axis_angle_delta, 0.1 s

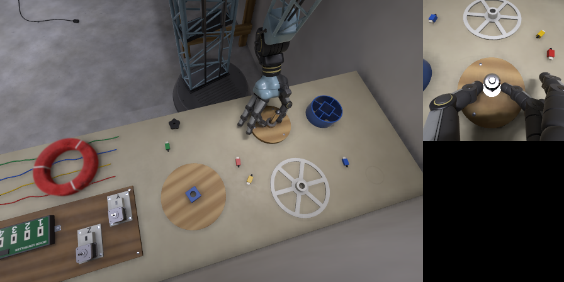R 597 -115 38, 56 -14 -81, -24 -97 0, 36, tips 0 -34 175, 30 101 173, 0 25 178, -30 110 169. Base. Camera 774 -499 726, -29 20 -94, 51 86 2

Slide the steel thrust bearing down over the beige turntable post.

position: 0.0 0.0 -0.1; rotation: -0.81 0.59 -0.06 0.5; gripper: 3.7; thumb: 0.0 -0.1 0.0; index: 0.0 -0.2 0.2; middle: 0.0 0.1 0.0; ring: 0.0 -0.3 0.2
base: 0.0 0.0 0.0
